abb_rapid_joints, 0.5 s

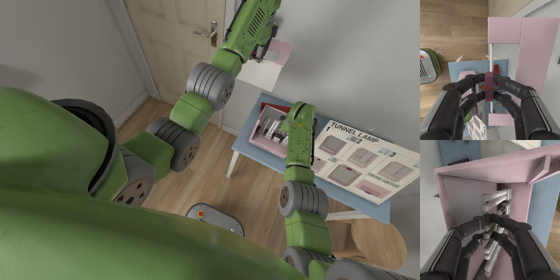R joints -9 2 55 38 149 85 -9, 659 -137 182, 42 -4 -91, -90 9 -42, 0, tips 19 -5 145, 18 5 145, -18 5 146, -18 -5 146. L joints -9 52 40 29 130 133 -48, 725 104 468, 27 -3 -96, 95 -12 27, 8, tips 19 11 146, 18 -14 146, -18 -13 146, -18 12 146. Torso joints 780. Base. Head 24 62. Camera 95 26 888, 43 19 -88, 41 -91 0
T_ROB_R: MoveAbsJ [-8.7,2.5,55.3,37.7,149.1,84.6,-9.5], vmax, fine, tool0;
T_ROB_R: g_MoveTo 0.0;
T_ROB_R: Set_thumb [18.9,-4.5,145.4];
T_ROB_R: Set_index [18.4,5.0,145.0];
T_ROB_R: Set_middle [-18.4,5.4,146.4];
T_ROB_R: Set_ring [-18.4,-5.4,146.5];
T_ROB_L: MoveAbsJ [-8.6,51.8,40.1,29.3,130.2,133.1,-47.9], vmax, fine, tool0;
T_ROB_L: g_MoveTo 8.4;
T_ROB_L: Set_thumb [18.5,10.7,146.2];
T_ROB_L: Set_index [18.4,-13.7,145.9];
T_ROB_L: Set_middle [-18.4,-12.8,145.8];
T_ROB_L: Set_ring [-18.4,11.7,145.7];
Set_torso [780.5];
Set_base [0.0,0.0,0.0];
Set_head [24.3,61.9];

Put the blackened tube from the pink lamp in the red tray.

T_ROB_R: MoveAbsJ [-8.7,1.5,58.9,38.8,147.4,89.2,-11.7], vmax, fine, tool0;
T_ROB_R: Set_thumb [18.1,12.2,135.4];
T_ROB_R: Set_index [18.4,-19.9,129.9];
T_ROB_R: Set_middle [-18.4,-24.1,128.3];
T_ROB_R: Set_ring [-18.4,23.8,128.4];
T_ROB_L: MoveAbsJ [-8.6,51.6,40.3,29.5,130.2,133.2,-48.0], vmax, fine, tool0;
T_ROB_L: g_MoveTo 0.0;
T_ROB_L: Set_thumb [18.5,-15.3,131.3];
T_ROB_L: Set_index [18.4,20.4,125.9];
T_ROB_L: Set_middle [-18.4,21.9,125.4];
T_ROB_L: Set_ring [-18.4,-20.4,126.7];
